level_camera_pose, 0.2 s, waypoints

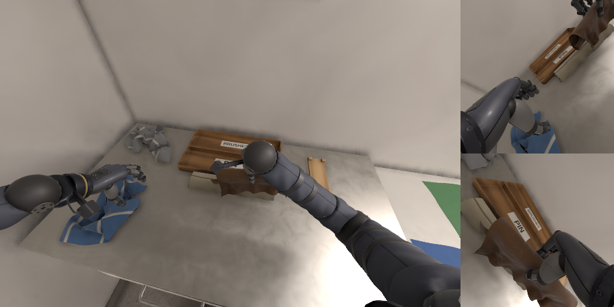R 70 478 376, 18 98 4, -13 -2 99, 24, tips 18 14 126, 17 54 126, 4 52 128, -13 49 121, -28 49 109. L -299 469 299, 7 98 16, -41 18 -90, 69, tips 15 -5 125, 21 -89 126, 4 -89 125, -13 -89 122, -27 -90 109. Base. Head -6 46. Camera 1481, 0 72 70, 100 0 0
R517619344518598504487498599024t500500500i500500500m500500500r500500500l500500500 L425617325507598516459518410069t500500500i500500500m500500500r500500500l500500500 B500500500 E500500

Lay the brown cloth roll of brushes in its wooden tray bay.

R515619350519598510489492599010t498536492i503481494m501489494r501499500 Lr500501500 E500501
